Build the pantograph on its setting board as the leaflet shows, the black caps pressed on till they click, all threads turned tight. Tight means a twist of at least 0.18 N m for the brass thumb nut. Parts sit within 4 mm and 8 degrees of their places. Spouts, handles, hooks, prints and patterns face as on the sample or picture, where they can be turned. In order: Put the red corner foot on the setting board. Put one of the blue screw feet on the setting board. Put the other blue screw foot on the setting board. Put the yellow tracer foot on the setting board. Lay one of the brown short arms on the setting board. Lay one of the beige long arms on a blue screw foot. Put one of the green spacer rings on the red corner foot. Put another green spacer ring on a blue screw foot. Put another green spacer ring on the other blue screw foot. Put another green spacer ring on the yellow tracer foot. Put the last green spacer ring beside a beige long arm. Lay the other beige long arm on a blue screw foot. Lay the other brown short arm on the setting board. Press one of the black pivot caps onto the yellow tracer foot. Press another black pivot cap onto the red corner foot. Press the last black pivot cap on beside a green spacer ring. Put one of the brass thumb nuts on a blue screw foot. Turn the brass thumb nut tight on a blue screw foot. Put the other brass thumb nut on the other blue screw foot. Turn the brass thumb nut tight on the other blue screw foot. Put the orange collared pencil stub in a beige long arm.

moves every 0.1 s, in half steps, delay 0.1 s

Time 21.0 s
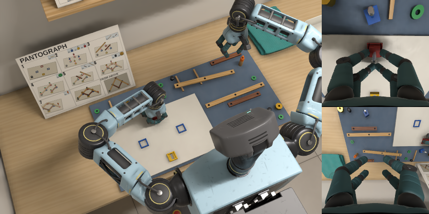C564 R561780445500600500408500461032t519476631i519524631m481524631r481476631e627736407 L489845403500600500592500539019t519516630i519481631m481495630r481506630e442766348

Lt500502500i500498500m500498500r500502500
Lt500504500i500496500m500496500r500504500
Lt499508500i500492500m500486500r500513500
Lt500509500i500492500m500485501r500514501
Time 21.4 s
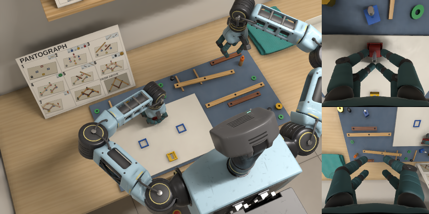C564 R561779445500600500408500461032t519476631i519524631m481524631r481476631e627736407 L489845403500600500592500539024t519518631i519479631m481493630r481508630e442766348

Lt500503500i500497500m500487501r500512501
Li500502500r500507500
L499494497m500496500r500504500
L499484497
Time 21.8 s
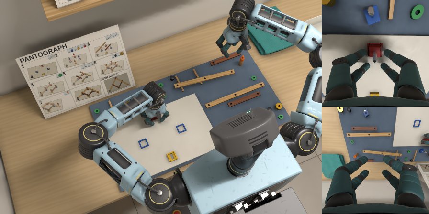C564 R561780445500600500408500461032t519476631i519524631m481524631r481476631e627736407 L489845404500600500592500539035t519524631i519473631m481479631r481521631e442766348

L499474502498496499500
L496466509496492498500
L490460524491484496500
L482454540486476493500
